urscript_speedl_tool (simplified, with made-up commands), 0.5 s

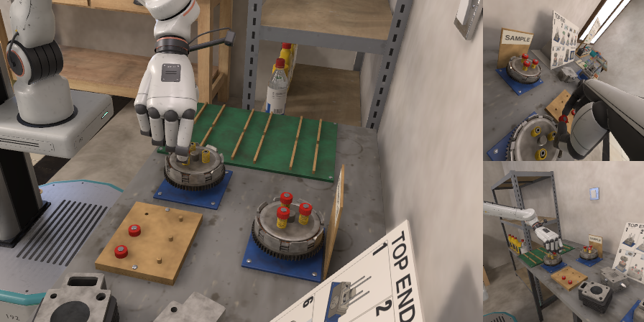R -90 466 702, 1 100 -6, 5 -6 -100, 7, tips 24 46 154, 26 84 156, 9 64 89, -14 61 80, -31 59 72. Camera 1374, 3 56 83, 100 -5 0

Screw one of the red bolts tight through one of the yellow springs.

speedl(in_tool([0.069, -0.074, -0.013, 0.00, -0.02, 0.32]), a=5)
rq_move(255)
set_thumb([0.000, 0.000, 0.000])
set_index([0.000, 0.000, 0.000])
set_middle([0.000, 0.000, 0.000])
set_ring([0.000, 0.000, 0.000])
set_little([0.000, 0.000, 0.000])
